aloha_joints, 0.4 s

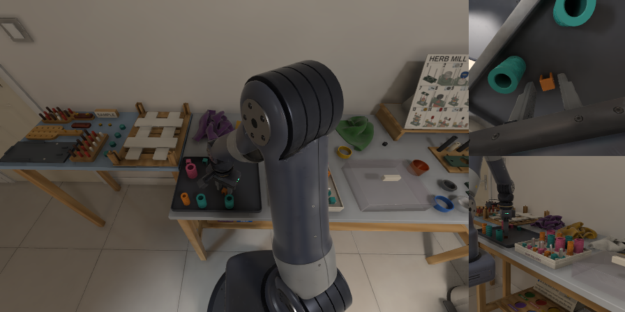R joints -30 33 105 0 42 -121, 386 190 834, 0 0 -100, 48 88 -1, 35. Torso joints 451. Base. Head 0 50. Camera 18 154 1472, 64 0 -77, 0 -100 0
[-0.528, 0.581, 1.828, -0.002, 0.737, -2.108, 0.32, 0.451, 0.000, 0.000, 0.000, -0.001, 0.877]

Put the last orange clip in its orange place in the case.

[-0.529, 0.590, 1.828, -0.003, 0.728, -2.106, 0.12, 0.451, 0.000, 0.000, 0.000, 0.000, 0.877]
